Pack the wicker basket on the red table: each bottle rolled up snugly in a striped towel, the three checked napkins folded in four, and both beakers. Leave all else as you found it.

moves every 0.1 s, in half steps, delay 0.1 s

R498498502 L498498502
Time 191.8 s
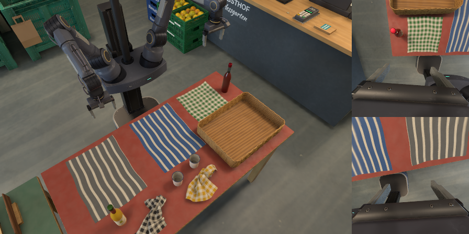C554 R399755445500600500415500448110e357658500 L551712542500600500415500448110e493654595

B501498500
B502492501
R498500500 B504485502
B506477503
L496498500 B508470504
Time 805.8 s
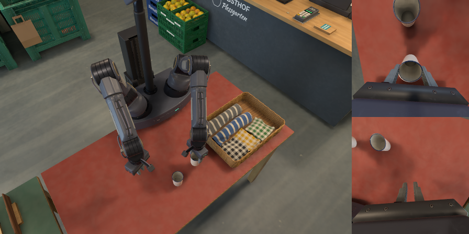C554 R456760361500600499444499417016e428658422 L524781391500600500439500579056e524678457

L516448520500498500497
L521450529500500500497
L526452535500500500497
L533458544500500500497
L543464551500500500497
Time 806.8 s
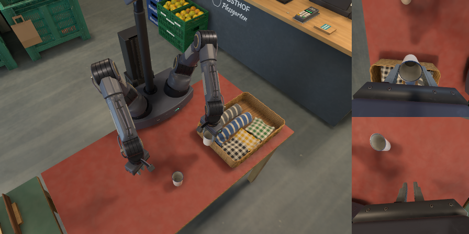C554 R456760361500600499444500417016e428658422 L542761412500600499439501579056e532662479

L566498574502500500497
L564498572500500500497
L564498572500500500497
L566498574500500500497e515490544
L564498572500500500497
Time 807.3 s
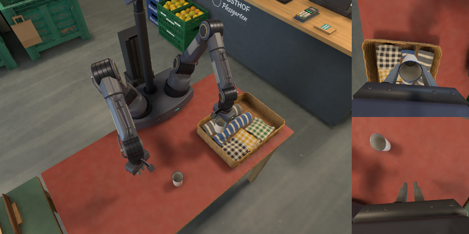C554 R456759361500600499444499417016e428658422 L561761433500600500439500579056e540658496

L562498571500500500497
L564500574500500500497
L564500574500500498497
L566498574500498498497
L564498572502500500497
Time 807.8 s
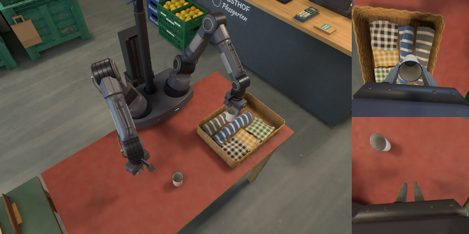C554 R456759361500600499444499417016e428658421 L577761451500600499439500579056e544657506

L562498571
L562500571
L561500569
L559502567
L555502565500500498497
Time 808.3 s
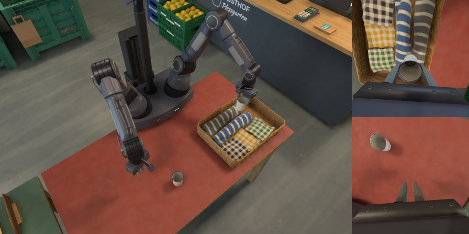C554 R456759361500600499444499417016e428658421 L597762473499600500439500579056e548658514

L548506558
L544508555
L537510548
L530510540
L521510531
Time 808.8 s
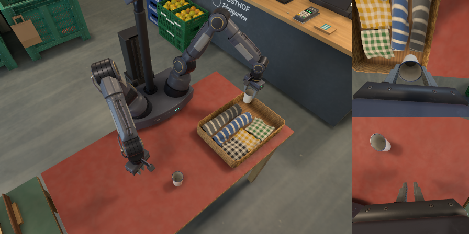C554 R456759361500600499444499417016e428658421 L609764487500600500439500579056e552660516

L515508524
L510506517
L507504513
L503502508
hold
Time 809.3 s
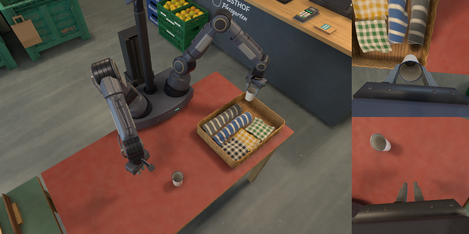C554 R456759361500600499444499417016e429658421 L613766492500600500439500579056e554662516

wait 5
L498498500
hold
hold
hold
L496502502
L496508504
L496518504
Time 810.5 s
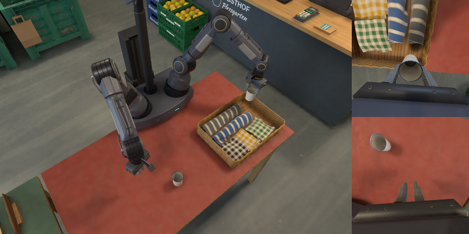C554 R456759361500600499444499417016e429658421 L613767492500600500439500579056e554662516

L496526504498498500500
L494530503e512510485
L496530504500500500500
L496532504
L496532502
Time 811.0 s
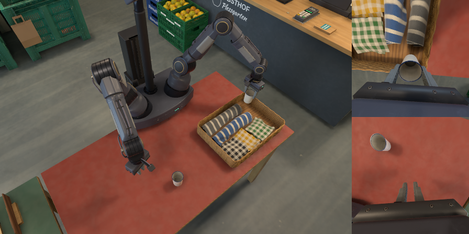C554 R456759361500600499444499417016e428658422 L612775493500600500438500579056e558664513

L498532502
L500532502
L500530502
L498526502
L498520502
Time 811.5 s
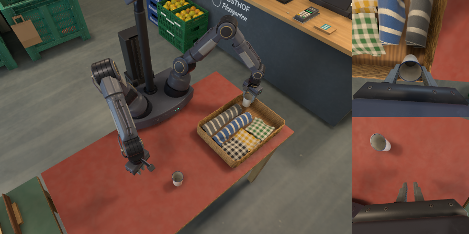C554 R456759361500600499444499417016e428658422 L612784493500600500438500579056e562668510

L498512500
hold
hold
L498498502
hold
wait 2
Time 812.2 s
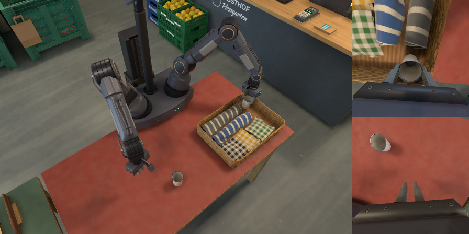C554 R456759361500600499444499417016e428658422 L612787493500600500438500579056e563669510

L500500500
L500502500
L498504502
L498504502
L498504502
hold
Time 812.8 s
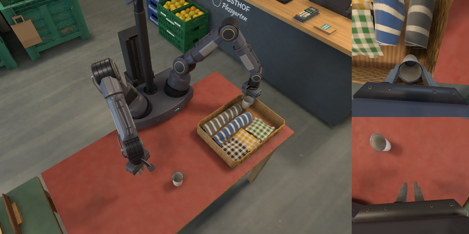C554 R456759361500600499444499417016e428658422 L612788493500600500438500579056e564669510

L498502502
L500504502
L500504502
L498502500
L498502500
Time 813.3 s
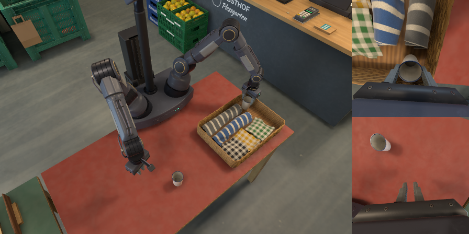C554 R456759361500600499444499417016e428658422 L612790493500600500438500579056e565670509

L498502502
L498498502
hold
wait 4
L500498502500500500511
hold
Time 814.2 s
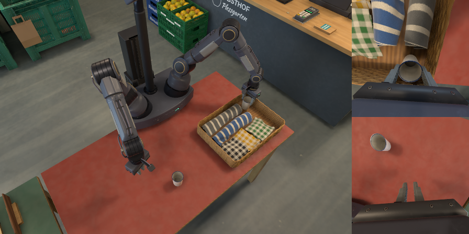C554 R456759361500600499444499417016e428658422 L612790493500600500438500579056e565670509

hold
hold
hold
hold
hold
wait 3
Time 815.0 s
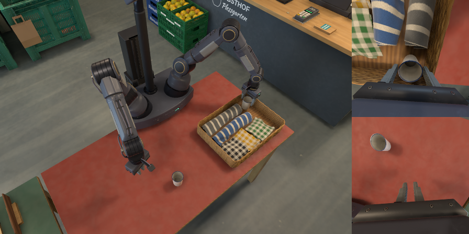C554 R456759361500600499444499417016e428658422 L612789493500600500438500579067e565670509

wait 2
L498494500
L498488500
L498478502
L498470502
L498462500
L496458498
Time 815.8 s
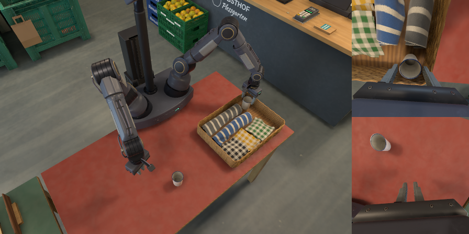C554 R456759361500600499444499417016e428658422 L612784493500600500438500579067e561667511

L491456491
L484456482500498500500
L475458471500494500500
L466462462500492500500
L457466451500492500500
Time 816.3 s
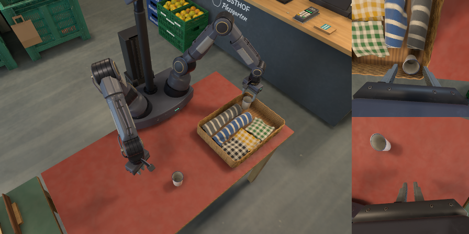C554 R456759361500600499444499417016e428658422 L609774489500600500437500578067e556663513

L450472444500492500500
L445480437500492500500
L441488435500492500500
L437494433500490500500
L435498430500490500500
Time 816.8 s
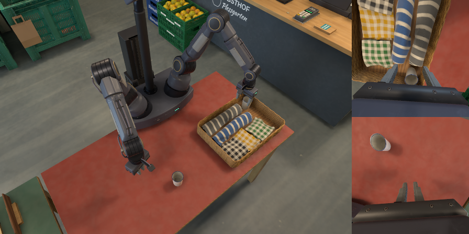C554 R456759361500600499444499417016e428658421 L593767471500600500430500572067e547658510

L434500428500492500500
L434500428498492502500e482498460
L433500430498492502500
L435500432500492500500
L435500432500490500500
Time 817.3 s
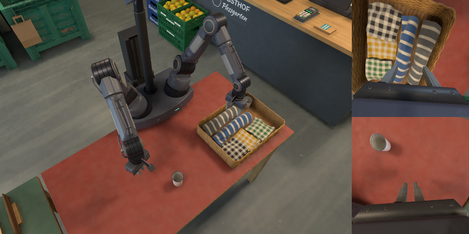C554 R456759361500600499444499417016e428658421 L575768451500600500424500566067e543658500

L434500428500490500500
L435500430500492500500
L433500430498492500500
L433500430498492500500
L435500430500492502500
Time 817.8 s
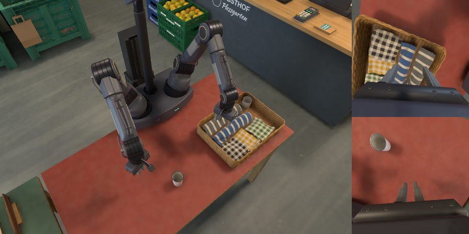C554 R456759361500600499444499417016e428658422 L558768431501600500419501559067e536660487

L435500430500490502500
L435500430498490500500
L433498430498492500500e458520447
L435498430500492500500
L437500433500492500500
